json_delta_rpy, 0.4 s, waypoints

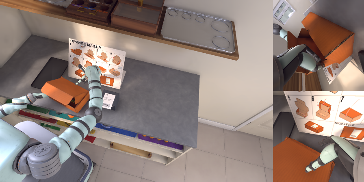R 530 35 981, -57 54 -62, 76 6 -65, 80, tips 13 -7 104, 18 85 106, 3 86 105. L 407 195 965, 98 20 -5, -20 98 -4, 0, tips 12 -28 104, 15 -39 104, 4 -40 102. Base. Camera 62 -539 1967, 51 17 -84, 45 -89 9

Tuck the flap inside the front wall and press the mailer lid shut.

{"right": {"position": {"x": -23.9, "y": 30.4, "z": -28.6}, "rotation": {"roll": 0.9, "pitch": 4.2, "yaw": -7.0}, "grip": 0.98, "thumb": {"thumb_x": 0.1, "thumb_y": 0.7, "thumb_z": 0.3}, "index": {"index_x": 0.0, "index_y": 0.8, "index_z": 0.1}, "middle": {"middle_x": 0.0, "middle_y": 0.2, "middle_z": 0.0}}, "left": {"position": {"x": 0.6, "y": 0.5, "z": -0.4}, "rotation": {"roll": 0.0, "pitch": -0.1, "yaw": 0.0}, "thumb": {"thumb_x": 1.3, "thumb_y": -3.7, "thumb_z": -0.9}, "index": {"index_x": 1.5, "index_y": 2.4, "index_z": -1.1}, "middle": {"middle_x": -0.1, "middle_y": 1.2, "middle_z": -0.2}}, "base": {"forward": 0.1, "left": 0.0, "turn_left": 0.0}}
